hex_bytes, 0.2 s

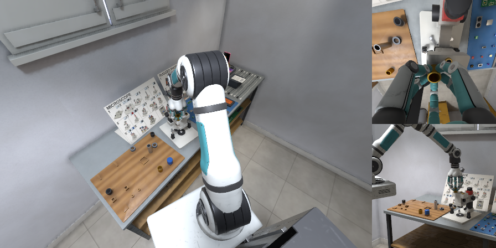R -49 684 661, 0 100 2, 98 0 -19, 24, tips 0 -19 146, 19 -7 146, 13 16 146, -11 17 146, -18 -5 146. Base. Camera 904, 0 75 66, 100 0 0

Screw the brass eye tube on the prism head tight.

8028008068017FF811D8880073686791A79C8A68CA8C389B7668F58A86E77C98A5800800800
